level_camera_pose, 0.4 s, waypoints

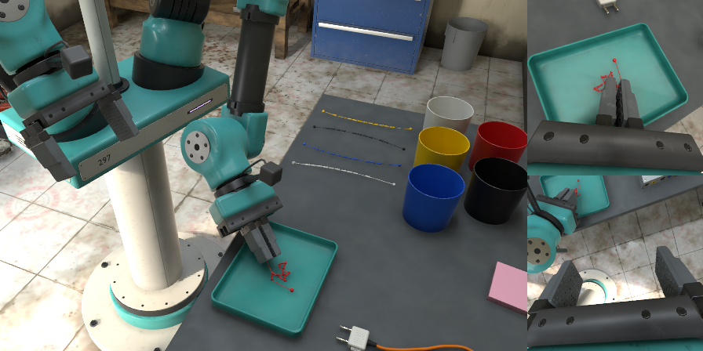R -211 354 478, 46 83 -31, -52 -3 -86, 94. L 8 547 477, 45 58 -68, -83 0 -56, 4. Camera 583, 0 64 77, 100 0 0
R447588370546583469448497414094 L502637369545558432417500444004

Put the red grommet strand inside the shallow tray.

L502637369545558432417500444018
